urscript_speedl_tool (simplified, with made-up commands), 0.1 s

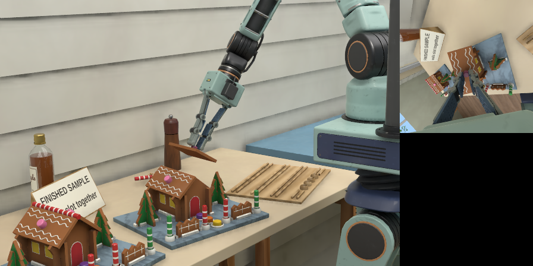R -15 367 1573, -44 83 -35, 73 56 39, 15. Base. Camera 549, -1 22 98, 100 3 0

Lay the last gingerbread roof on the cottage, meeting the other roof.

speedl(in_tool([-0.040, 0.021, 0.136, 0.26, 0.00, -0.52]), a=5)
rq_move(233)
set_base([0.000, 0.000, 0.00])
